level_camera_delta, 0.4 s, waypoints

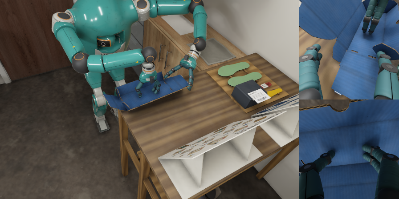R 46 837 796, 3 100 -4, 90 -1 44, 64, tips 0 -42 145, 12 38 146, -12 41 147. L 204 810 862, -47 56 -68, -78 10 62, 126, tips 0 76 145, 12 -74 147, -12 -74 147. Base. Camera 1716, 5 74 67, 100 -7 0

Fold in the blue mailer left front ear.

R499512499499501501513t500496500i500518501m500500500 L488504495503498498499t500498500i500500500m500500500 B500500500
